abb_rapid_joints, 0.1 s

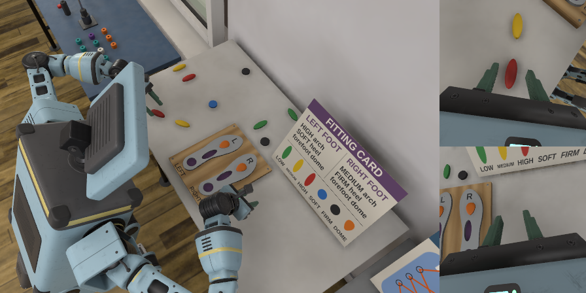R joints 128 69 -92 134 -123 70 65, 516 -270 111, 68 8 -73, 12 -99 0, 39. L joints 71 88 -48 125 -74 49 -34, 437 305 38, 31 -58 -75, -88 -47 0, 53. Torso joints 363. Base. Camera 198 -644 1237, 26 46 -85, 85 -53 -3
T_ROB_R: MoveAbsJ [127.6,69.0,-92.1,133.9,-122.8,70.3,64.5], vmax, fine, tool0;
T_ROB_R: g_MoveTo 39.4;
T_ROB_L: MoveAbsJ [70.9,88.2,-47.5,125.4,-73.9,49.0,-33.7], vmax, fine, tool0;
T_ROB_L: g_MoveTo 53.3;
Set_torso [363.2];
Set_base [0.0,0.0,0.0];

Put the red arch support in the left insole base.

T_ROB_L: MoveAbsJ [70.9,87.7,-47.6,125.4,-74.7,49.2,-32.7], vmax, fine, tool0;
Set_base [0.1,0.1,0.0];
